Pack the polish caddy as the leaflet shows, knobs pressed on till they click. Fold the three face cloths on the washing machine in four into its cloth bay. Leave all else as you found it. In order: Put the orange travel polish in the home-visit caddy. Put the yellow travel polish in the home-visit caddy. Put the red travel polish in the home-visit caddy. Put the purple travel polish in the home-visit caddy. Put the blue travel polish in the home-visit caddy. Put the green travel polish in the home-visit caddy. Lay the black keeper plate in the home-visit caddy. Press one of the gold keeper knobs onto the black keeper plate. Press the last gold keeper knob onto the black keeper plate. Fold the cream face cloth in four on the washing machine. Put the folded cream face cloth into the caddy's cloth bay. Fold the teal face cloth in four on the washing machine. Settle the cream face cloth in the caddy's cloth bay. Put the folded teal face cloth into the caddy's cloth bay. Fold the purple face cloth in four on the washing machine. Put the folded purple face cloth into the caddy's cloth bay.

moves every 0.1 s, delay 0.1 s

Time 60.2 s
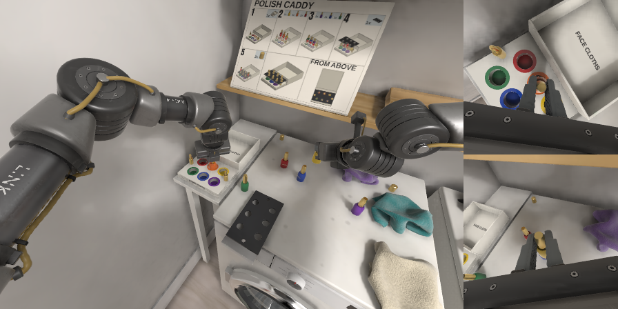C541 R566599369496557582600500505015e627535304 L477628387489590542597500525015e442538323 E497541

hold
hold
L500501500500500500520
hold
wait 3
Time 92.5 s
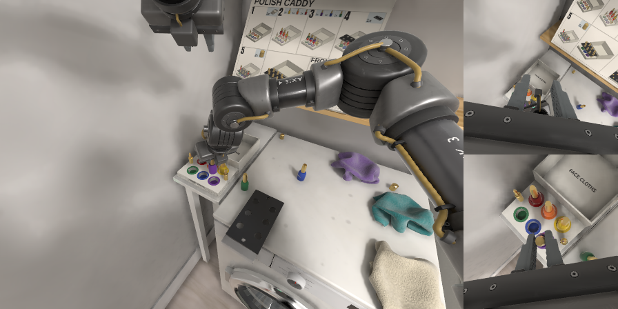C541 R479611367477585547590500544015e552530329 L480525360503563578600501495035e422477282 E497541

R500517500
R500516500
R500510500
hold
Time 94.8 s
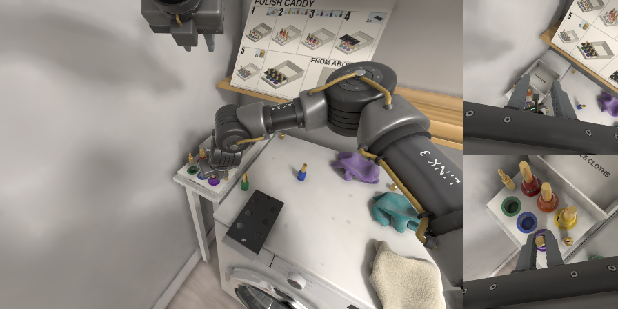C541 R480626367477585547590500544015e551540331 L480525360503563578600501495035e423477282 E497541

hold
hold
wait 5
R500494500
R500488500
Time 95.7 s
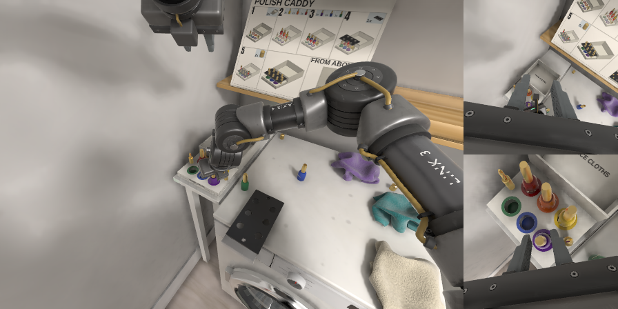C541 R480626367477585547590500544031e551541331 L480525360503563578600501495035e423477282 E497541

R500485500
R500485499
R500485499
R501485500e501486497
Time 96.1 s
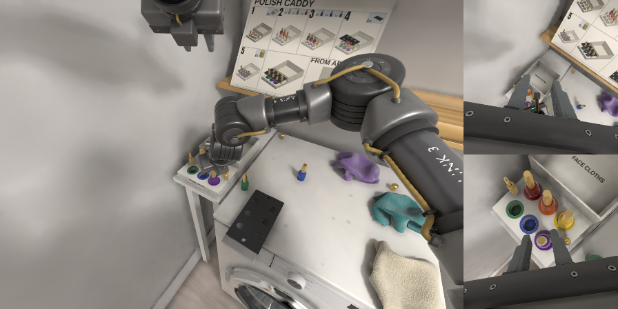C541 R480620367477585547590500544031e552537331 L480525360503563578600501495035e423477282 E497541

R506482501
R512480501
R516478501
R519480501500500500503
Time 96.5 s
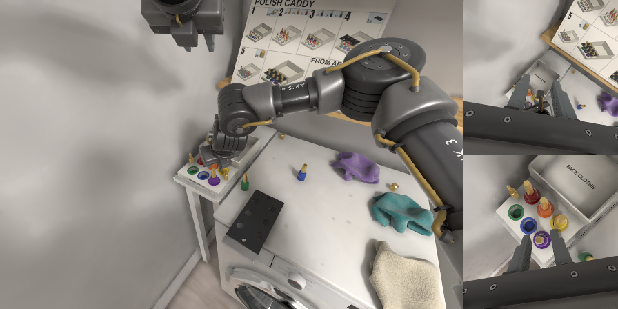C541 R483613367477585547590500544031e554531329 L480525360503563578600501495035e423477282 E497541

R528487503500501500500
R539497504500503500505
R546502505501504500500
R548504505501504500503
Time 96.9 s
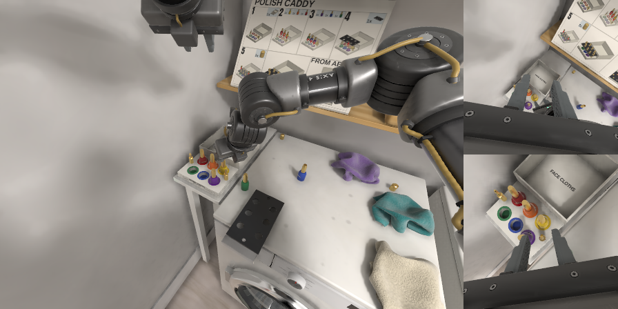C541 R495609369478585548591500542036e565528329 L480525360503563578600501495035e423477282 E497541

R548504505501504500500e541499494
R547503504501504500503
R546502504501504500500
R547503504501505500500
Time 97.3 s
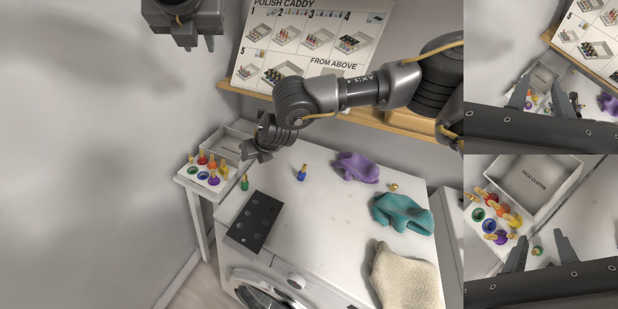C541 R514610371480584551593500537042e581528327 L480526360503563578600501495035e422477282 E497541

R548504505500505500500
R547504505501504500505
R547503505501504501500
R546503504501504501503e539505482
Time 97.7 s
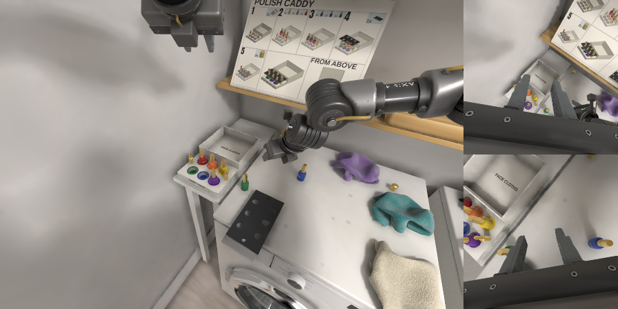C541 R532612373483583553595500531047e597531322 L480526360503563578600501495035e422477282 E497541

R546502504501504500500
R545503504501504500500
R538508504
R531513503
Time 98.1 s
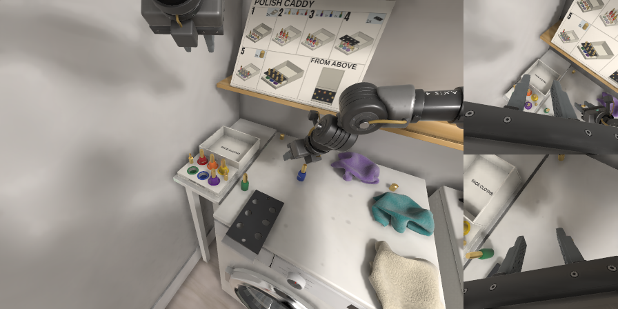C541 R550613374485582555597500526050e612533315 L480526360503563578600501495035e422477282 E497541

R525515502
R523515502
R515514501
R506512501
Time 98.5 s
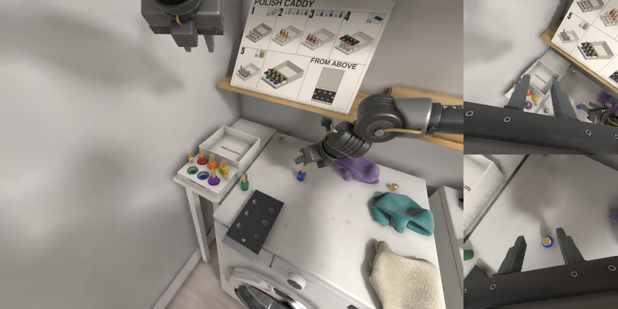C541 R560619375485583555597500526050e621539310 L480526360503563578600501495035e422477282 E497541

R500511500
R499511500
R499511500
R500511500
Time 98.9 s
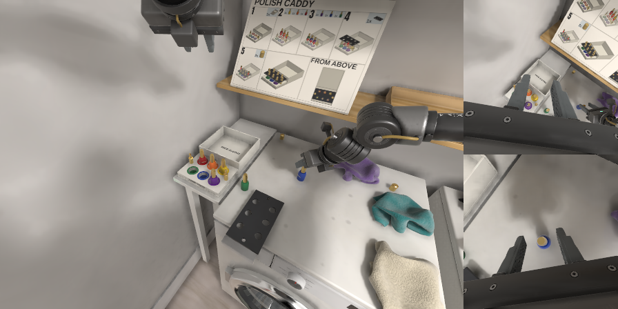C541 R561624375486583555597500526050e622542310 L480526360503563578600501495035e423477282 E497541

R500510500e497503503
R500510499
hold
hold
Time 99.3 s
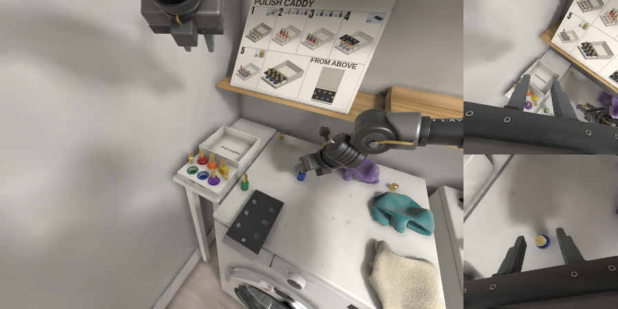C541 R561628375485582555597500526050e621544311 L480525360503563578600501495035e422477282 E497541

R500500500
hold
hold
R500500500500500500484
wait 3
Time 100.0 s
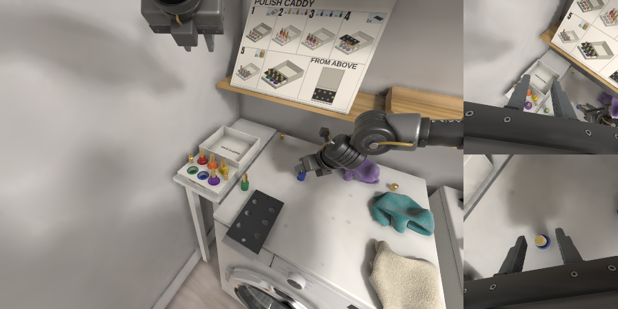C541 R561628376485582555597500526040e621544311 L480525360503563578600501495035e423477282 E497541

hold
hold
R499500500500500500487
hold
hold
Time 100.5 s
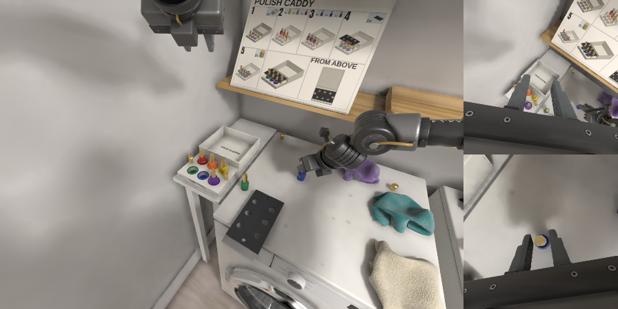C541 R561628376485582555597500526021e621544311 L480525360503563578600501495035e422477282 E497541

hold
R500499500500500500496
hold
R500500500500500500495
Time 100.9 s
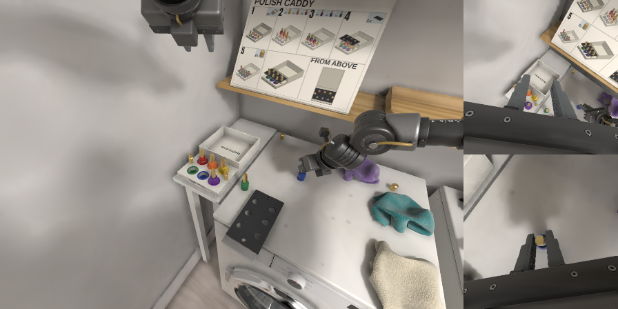C541 R561628376485582555597500526017e621544311 L480525360503563578600501495035e422477282 E497541

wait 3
R500500499500500500497
R500500499500500500497
R500500500500500500497
R500500500500500500497
R500500500500500500497
hold
hold
R500494500
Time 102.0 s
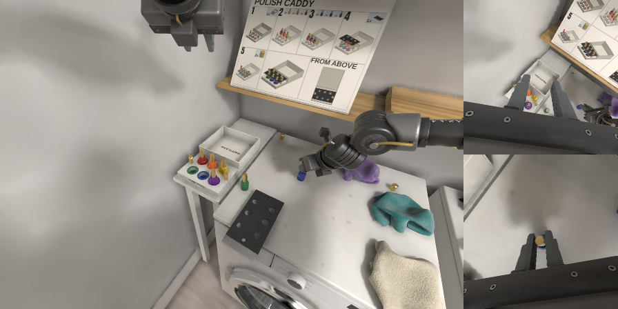C541 R561628375485582555597500526015e621544311 L480525360503563578600501495035e423477282 E497541

R500488500
R500484500
R498482500
R489479500
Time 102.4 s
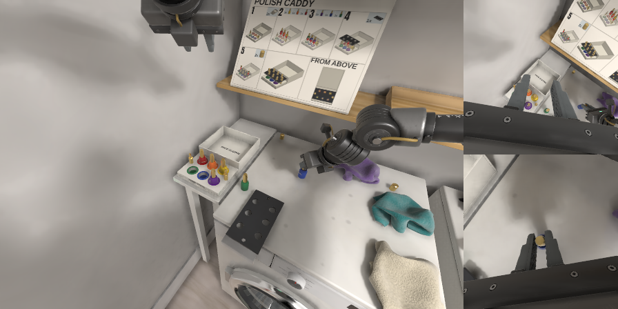C541 R561623375485582555597500526015e622542310 L480525360503563578600501495035e422477282 E497541

R479474500
R473472500
R470471500
R467474499e471476513
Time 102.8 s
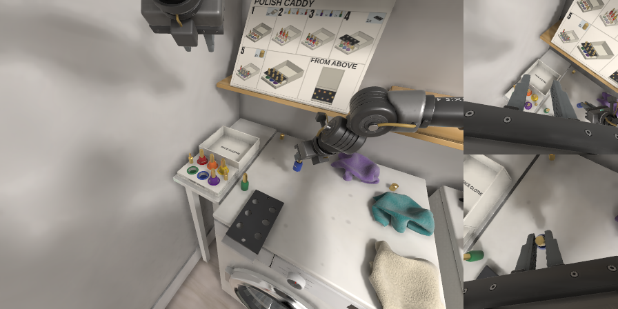C541 R553613375485582555597500525015e617536312 L480525360503563578600501495035e423477282 E497541

R462475499
R460478500
R458480500
R456486500500497500500
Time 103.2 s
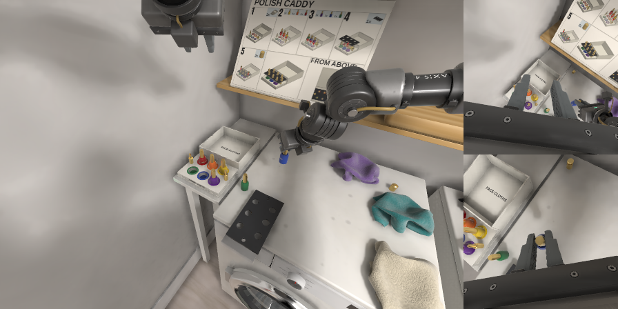C541 R538604375486582555597500526015e605528318 L480526360503563578600501495035e422477282 E497541

R454493500500493500500
R453500499500491500500
R453500499500490500500e466499511
R453500499500490500500e466498509
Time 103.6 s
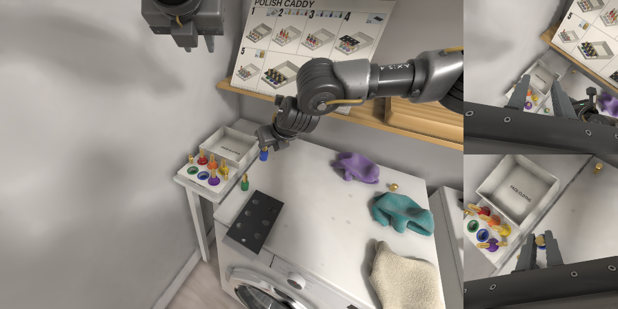C541 R520602375481582553594500534015e591525323 L480526360503563578600501495035e423477282 E497541

R453499499500491500500e467499508
R453500499500491500500e467502508
R453500499500491500500e467502507
R453500498500490500500e467503506
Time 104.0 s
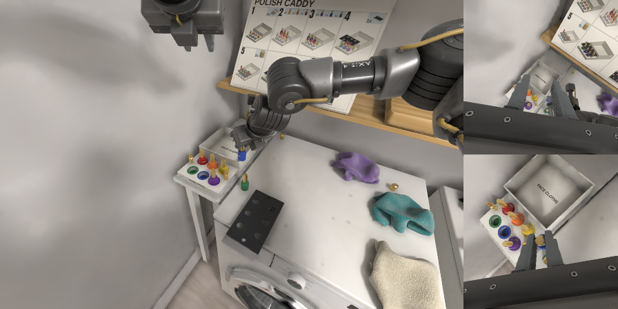C541 R502602375475583550589500546015e578525326 L480525360503563578600501495035e423477282 E497541

R454499498500490500500e467502504
R453500499500491501500
R453500499501491501500
R453500499501491500500
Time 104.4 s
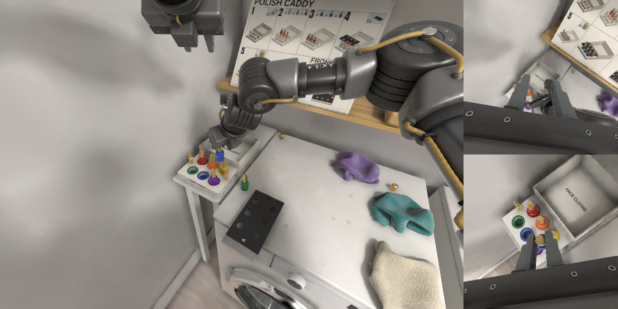C541 R483602374468583546582500557015e564526328 L480526360503563578600501495035e423477282 E497541

R457500499500491500500
R472506499500494500500
R489512499
R499516499
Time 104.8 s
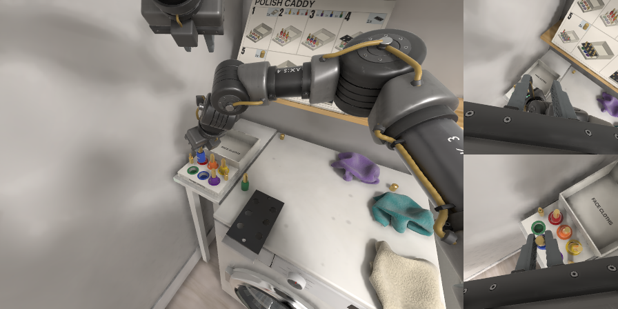C541 R469604374464583543576500565015e552529328 L480526360503563578600501495035e423477282 E497541

R502516500
R501517500
R500517500
R500517500
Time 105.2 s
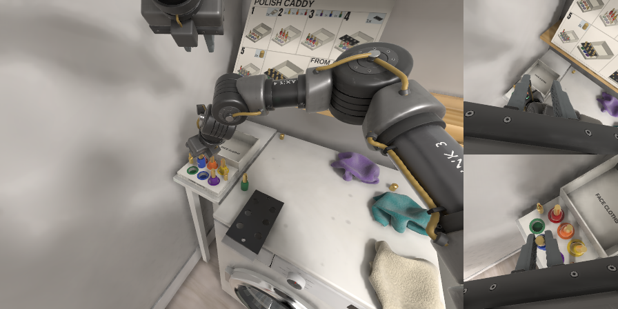C541 R469610374464583543576500565015e551533329 L480526360503563578600501495035e422477282 E497541

R500517500
R501517500
R500515500
R500510499
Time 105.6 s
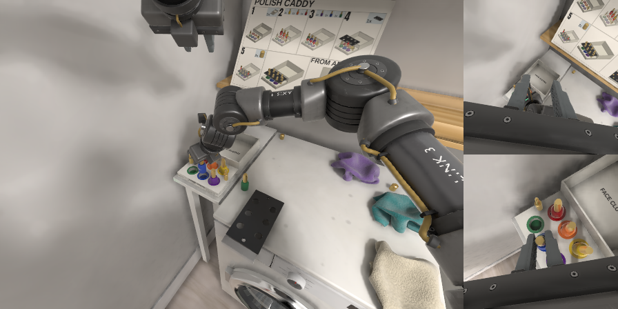C541 R469617374464583543576500565015e550538330 L480526360503563578600501495035e422477282 E497541

hold
hold
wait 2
R501502501
R501505501
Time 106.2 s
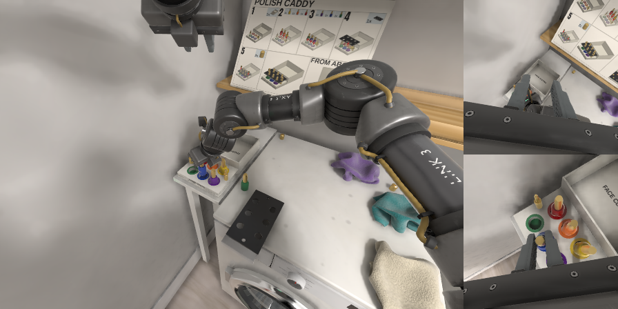C541 R469619373464583543576500565015e550540331 L480526360503563578600501495035e422477282 E497541

R501507501
R501507500
R500507500e499502500
R500507500e498502500
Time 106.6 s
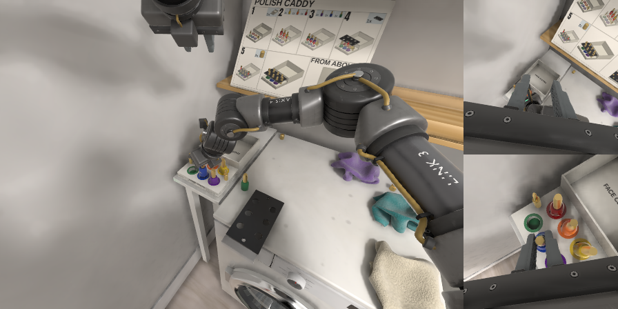C541 R469621374464583543576500565015e551541331 L480526360503563578600501495035e423477282 E497541

R499506500
R500507499
R500507500
R501507500
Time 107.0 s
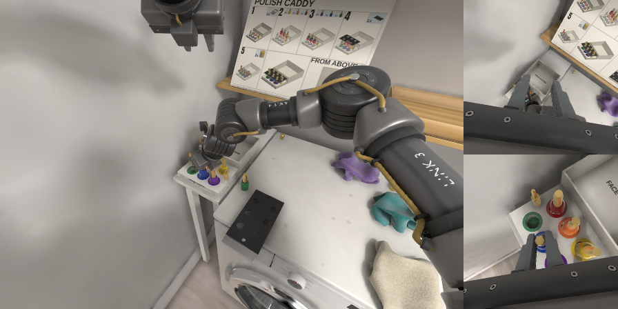C541 R469624374464583543576500565015e550542331 L480525360503563578600501495035e423477282 E497541

hold
hold
hold
R500500500500500500516
hold
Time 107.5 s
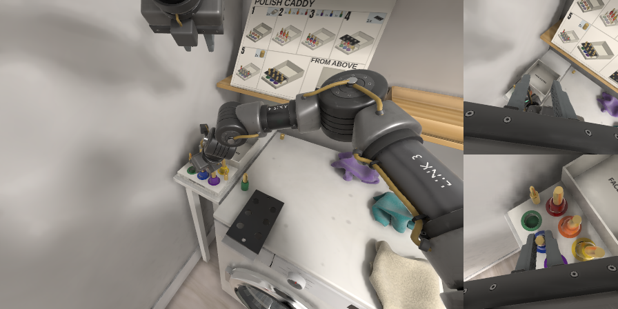C541 R469626374463582543576500565015e550544331 L480525360503563578600501495035e423477282 E497541

hold
hold
hold
hold
hold
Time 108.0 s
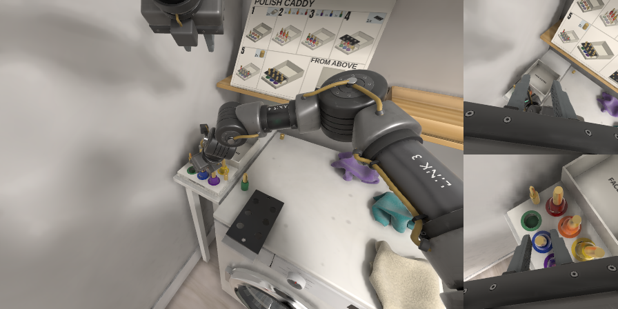C541 R469626374463582543576500565031e550544331 L480525360503563578600501495035e423477282 E497541

hold
R500494499
R500488499
R500485500
R500485500
R500485500
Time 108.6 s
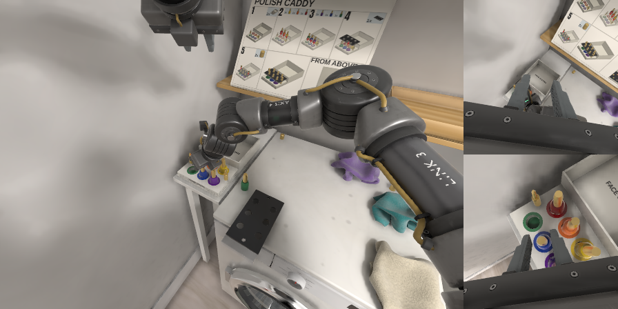C541 R469622374463582543576500565031e550541331 L480525360503563578600501495035e423477282 E497541

R501483500
R506474498
R513467496500500500505
R524476493500501500500
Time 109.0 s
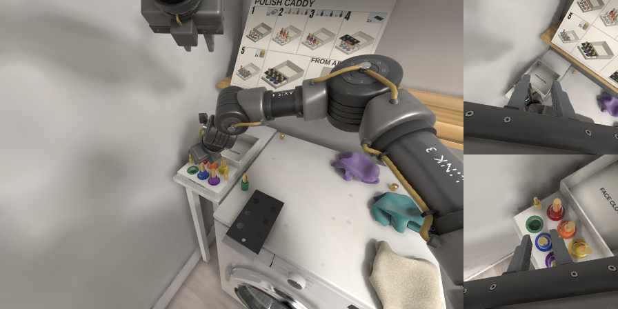C541 R470615374463582543576500565031e552536330 L480525360503563578600501495035e423477282 E497541

R533493491501502501510
R538504490e538496499
R538507490501501501504
R538507490501502501500
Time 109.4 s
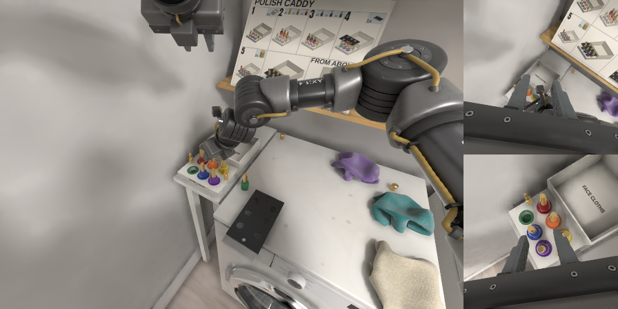C541 R481610371463582545577500564041e564532330 L480525360503563578600501495035e422477282 E497541

R537506489501502501505
R538506489501502501500
R537507490501502501500
R528510493
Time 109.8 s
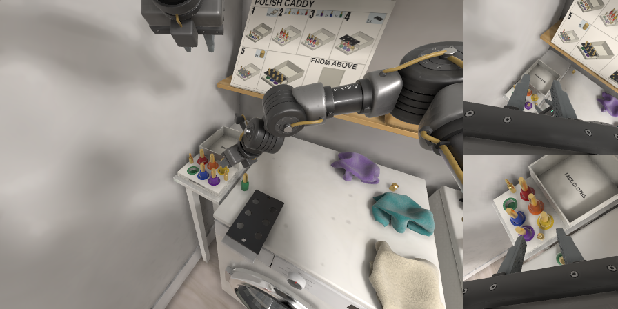C541 R496612367463580547579500562050e579533328 L480526360503563578600501495035e423477282 E497541

R518513495
R511515496
R510516497
R507514498
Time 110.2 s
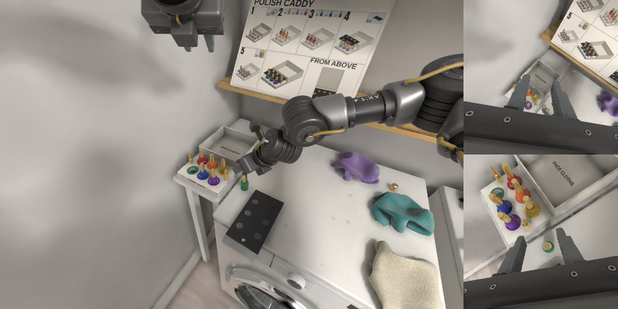C541 R506617364463580548579500561050e589538327 L480526360503563578600501495035e423477282 E497541

R504512499e501506501
R500511500
R499511500
R499511500
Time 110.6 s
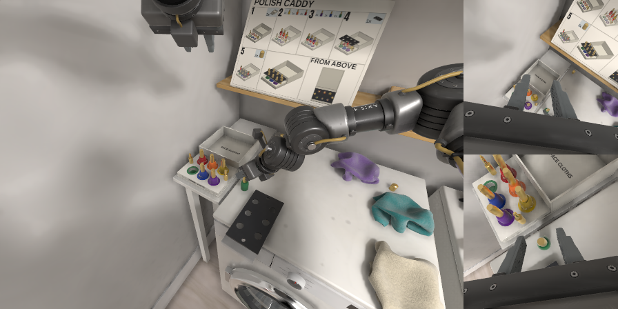C541 R507622364463580548579500561050e589540327 L480526360503563578600501495035e422477282 E497541

R500510500
R501511500
R501511500
R500507500
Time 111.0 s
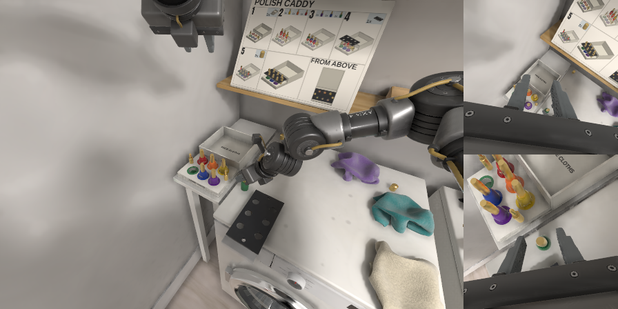C541 R507627364463580548579500561050e589543328 L480526360503563578600501495035e422477282 E497541

hold
hold
hold
R500500500501500500484
R500500500
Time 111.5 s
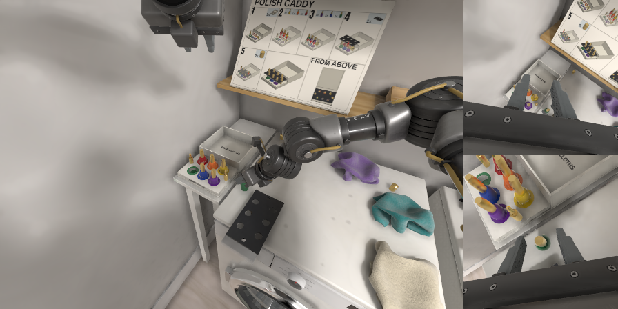C541 R507628364463580548579500561050e589545328 L480526360503563578600501495035e423477282 E497541

hold
hold
R500499500500500500487
hold
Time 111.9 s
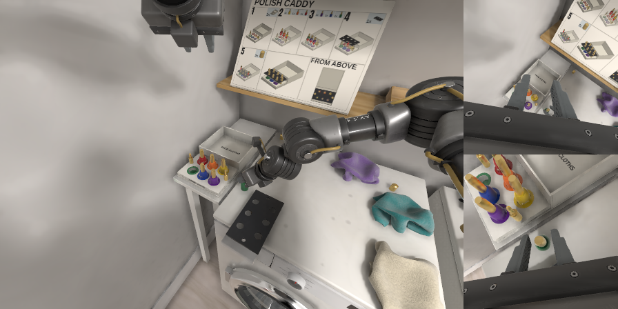C541 R507628364463579548579500561034e589545328 L480526360503563578600501495035e423477282 E497541

hold
hold
R500500500500500500496
hold
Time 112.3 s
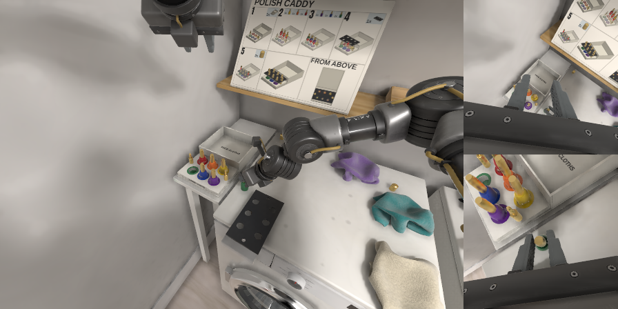C541 R507628364463579548579500561017e589545328 L480526360503563578600501495035e422477282 E497541

R500500499500500500495
hold
hold
hold
R500500500500500500497
R500500500500500500497
R500500500500500500497
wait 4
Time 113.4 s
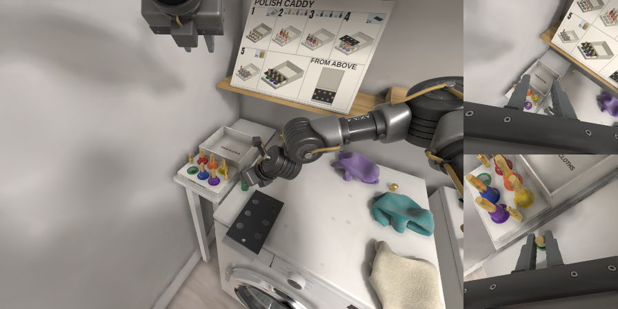C541 R507628364463579548579500561015e589545328 L480526360503563578600501495035e423477282 E497541

R500494500
R500488500
R499483500
R499482500
R494479502
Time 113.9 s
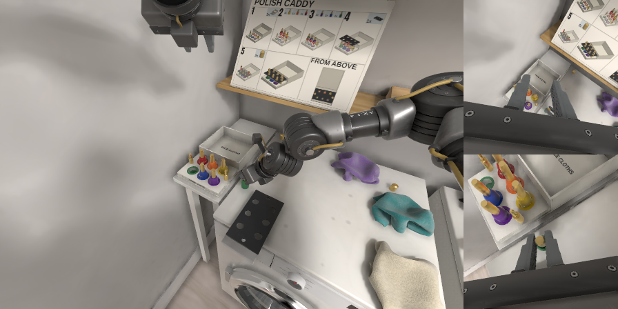C541 R507625364463579548579500561015e589542328 L480526360503563578600501495035e422477282 E497541

R489475504
R485472505e486477499
R484472505e485475498
R482473506e483479499
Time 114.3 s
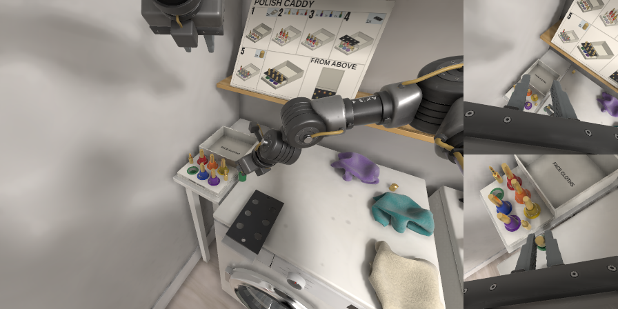C541 R503615365463579548580500561015e586535327 L480526360503563578600501495035e422477282 E497541

R480476507
R478477507
R477480508500499500500
R470486511500498500500
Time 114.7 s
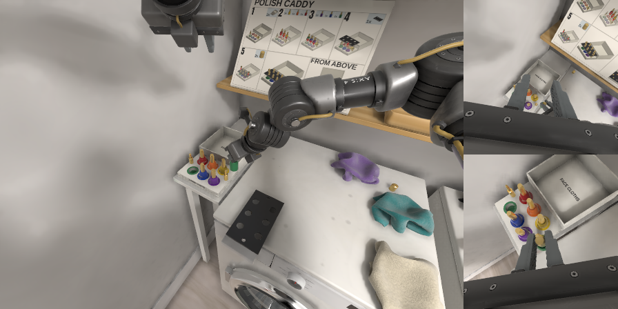C541 R496606368463580548579500561015e579528327 L480526360503563578600501495035e422477282 E497541

R462494513500496500500
R457500514500495500500
R456501514500494500500
R456500514501494501500
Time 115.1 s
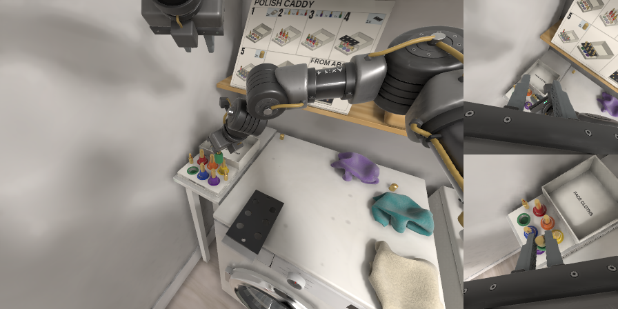C541 R482602372461580546577500564015e566528329 L480526360503563578600501495035e423477282 E497541

R457500514501495501500e460505500
R457500514500495500500
R460500514500495500500
R473506509
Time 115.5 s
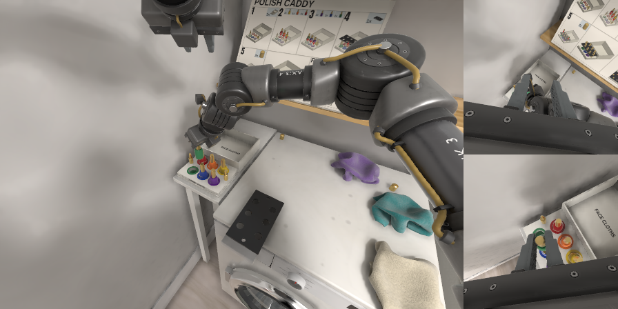C541 R464602378458580543572500570015e550530329 L480526360503563578600501495035e422477282 E497541

R489513504
R500516500
R502516499
R502517500
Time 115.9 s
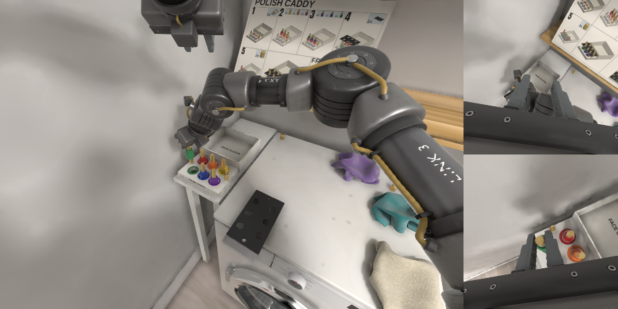C541 R458607380457580542570500572015e544535329 L480526360503563578600501495035e423477282 E497541

R500518500
R500517500
R500517499
R500517499
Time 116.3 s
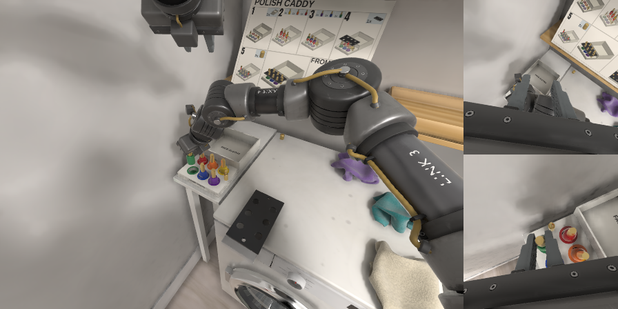C541 R458613380457580542570500572015e544539330 L480526360503563578600501495035e423477282 E497541

R500515500
R500510500
hold
hold
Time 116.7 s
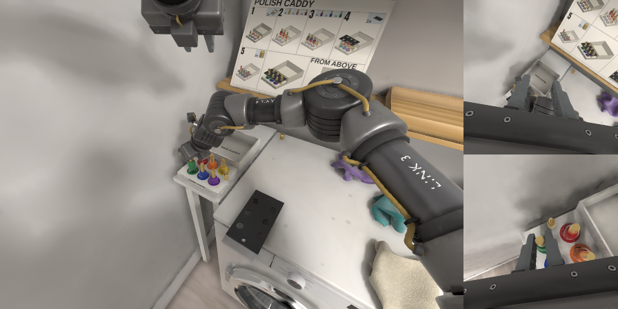C541 R458619380456580542570500572015e543543330 L480526360503563578600501495035e422477282 E497541

hold
R501502500
R501504500
R500506500
R500507500
